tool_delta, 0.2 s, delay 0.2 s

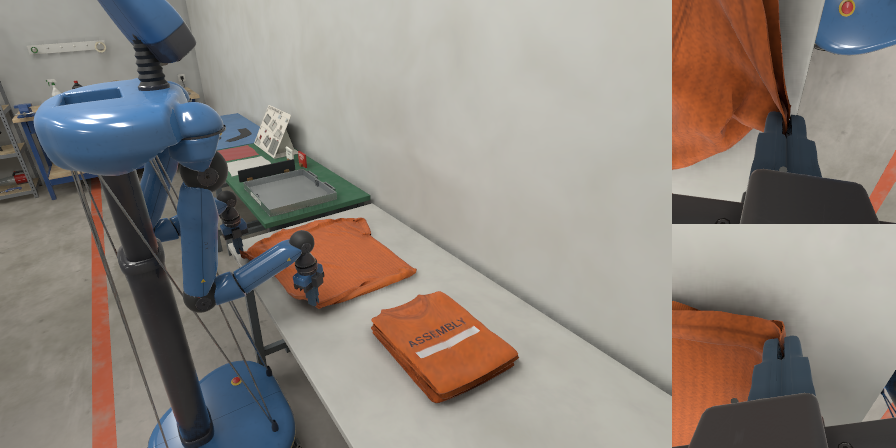R -115 837 1071, 8 100 4, -58 7 -81, 3. L -434 847 1432, 5 100 3, -88 6 -47, 5. Base. Camera 902, -2 46 89, 100 5 0

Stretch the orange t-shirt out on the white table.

R514512515499499532503 L500505498501500500502 B500500500
